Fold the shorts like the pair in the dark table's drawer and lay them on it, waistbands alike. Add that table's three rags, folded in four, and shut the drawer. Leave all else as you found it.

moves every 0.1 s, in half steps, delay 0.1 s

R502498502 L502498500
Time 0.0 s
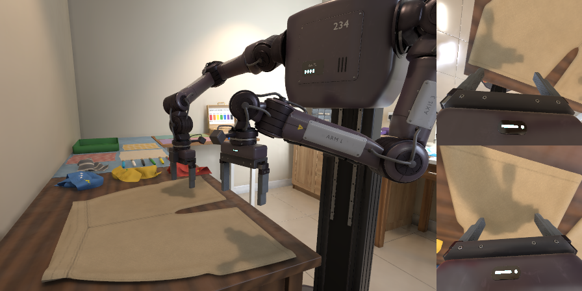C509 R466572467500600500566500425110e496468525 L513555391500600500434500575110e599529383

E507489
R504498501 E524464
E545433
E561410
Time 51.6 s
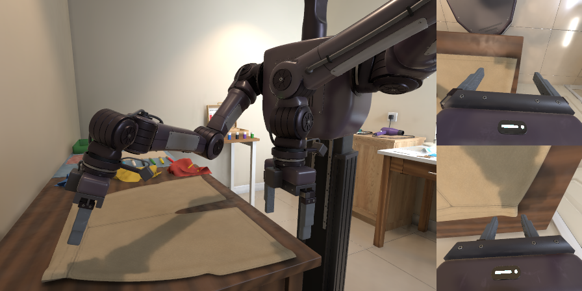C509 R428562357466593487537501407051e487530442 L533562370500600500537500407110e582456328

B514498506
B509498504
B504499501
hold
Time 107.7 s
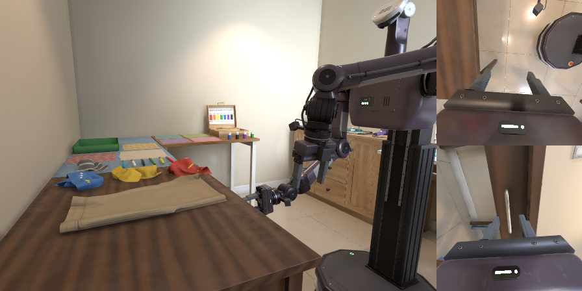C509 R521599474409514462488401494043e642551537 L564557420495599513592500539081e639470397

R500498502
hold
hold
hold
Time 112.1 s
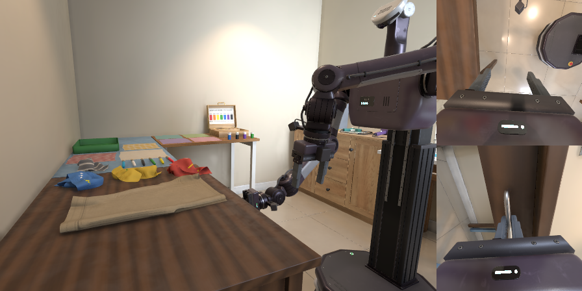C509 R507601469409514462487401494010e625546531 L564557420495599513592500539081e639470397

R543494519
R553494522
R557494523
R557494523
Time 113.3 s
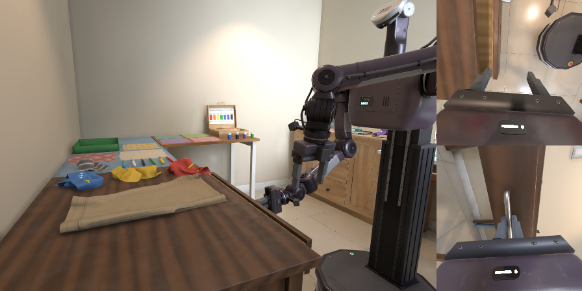C509 R534601481409514461487401494010e655552543 L564557420495599513592500539081e639470397

R557496523
R557496523
R557496521
R557496521
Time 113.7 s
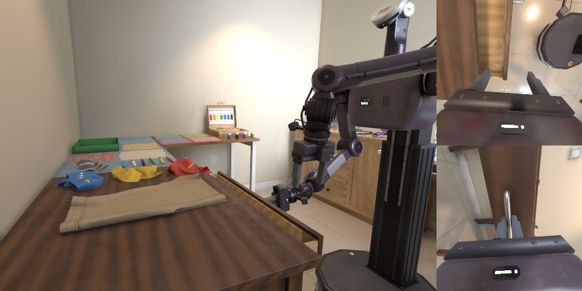C509 R543601485409514462487401494010e664551546 L564557421495599513592500539081e639470397

R557496521
R557496521
R559496522
R559496522
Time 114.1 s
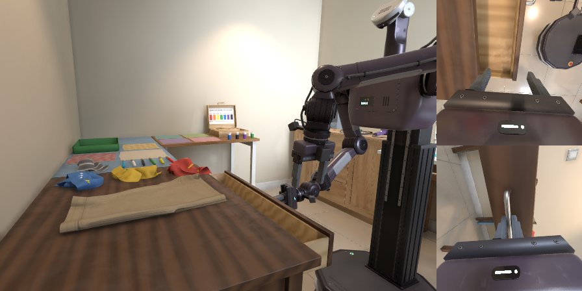C509 R553601489409514462487401494010e672549550 L564557421495599513592500539081e639470397

R559496522
R557496521e534486523
R557496521
R559496522
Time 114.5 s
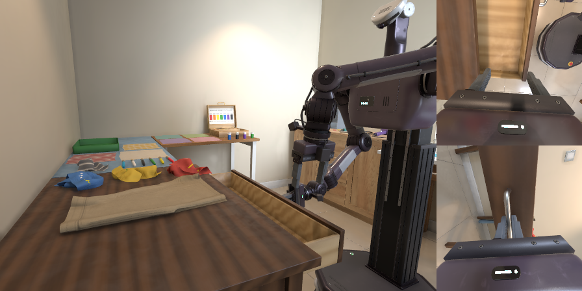C509 R563601493409514462487401494010e679546554 L564557421495599513592500539081e639470397

R559496522
R559496522
R559496522
R559498522
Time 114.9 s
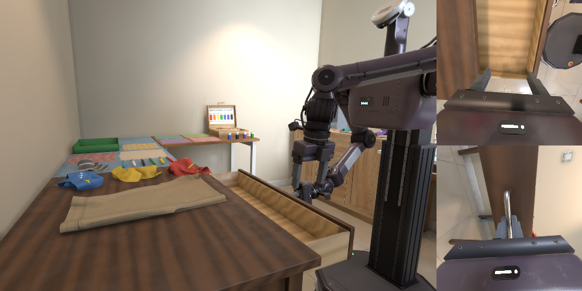C509 R571601497409514462487401494010e686543558 L564557421495599513592500539081e639470397

R559498520
R559498520
R559498520
R559498520
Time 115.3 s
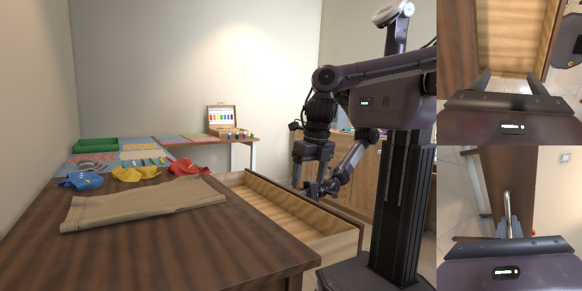C509 R582601501409514462487401494010e692538561 L564557421495599513592500539081e639470397

R561498520
R561498520
R561498520
R559498520
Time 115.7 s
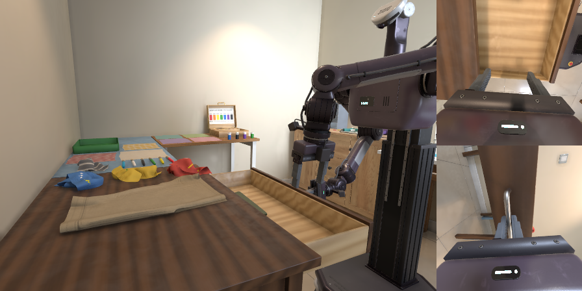C509 R590601505409514462487401494010e697534564 L564557421495599513592500539081e639470397

R559498520
R554498517
R544498513
R537498509
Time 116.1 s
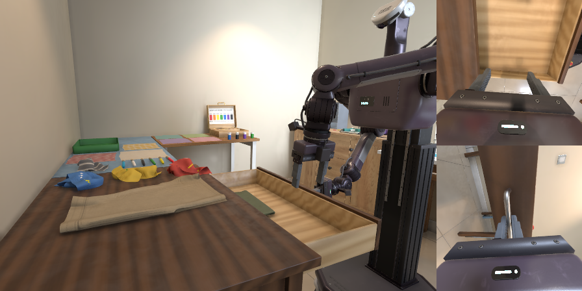C509 R598601508409514462487401494010e701530566 L564557421495599513592500539081e639470397

R537498509
R537498509
R537498509
R533498506
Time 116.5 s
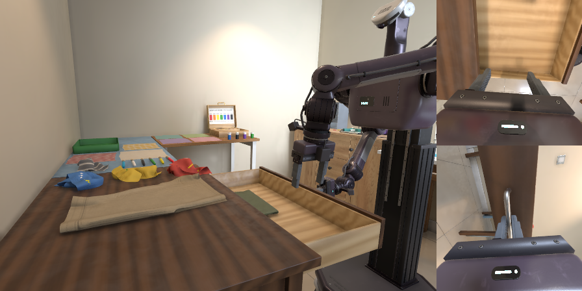C509 R602601510409514462487401494010e702528567 L564557421495599513592500539081e639470397

R529498506
R526498505
hold
R520498502
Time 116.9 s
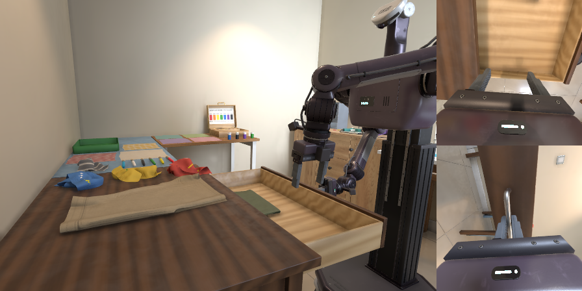C509 R603601510409514462487401495010e703527567 L564557421495599513592500539081e639470397

hold
hold
R502498500500500500500
hold
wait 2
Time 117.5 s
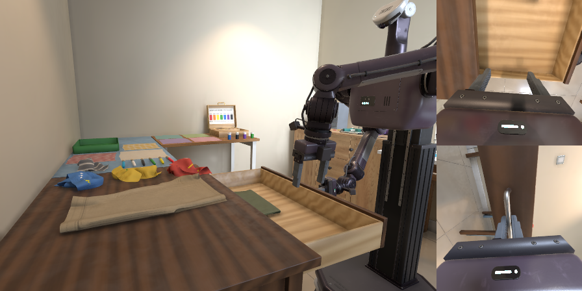C509 R603601510409514462487401494010e703527567 L564557421495599513592500539081e638470397

R500500500
hold
hold
hold
